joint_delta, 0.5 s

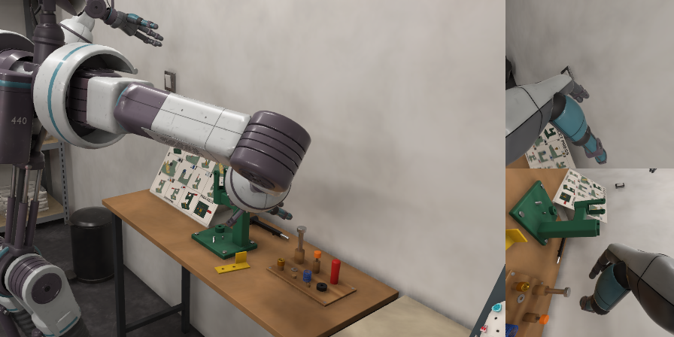R joints 95 95 -123 134 -31 -35 48, 509 -430 210, 69 -42 -58, 60 79 15, 29, tips 21 24 153, 22 92 154, 9 54 93. L joints 61 43 -4 106 61 -85 104, 756 337 645, 48 -84 -27, -71 -55 44, 119, tips 21 14 152, 30 -130 154, 6 -130 154. Torso joints 548. Base. Camera -735 -1159 837, 78 53 -33, 57 -82 5

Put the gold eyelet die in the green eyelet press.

R533502427491499552484499t500500500i500500500m500500499 L502500500500500499500500t500500500m500500500 B500500500
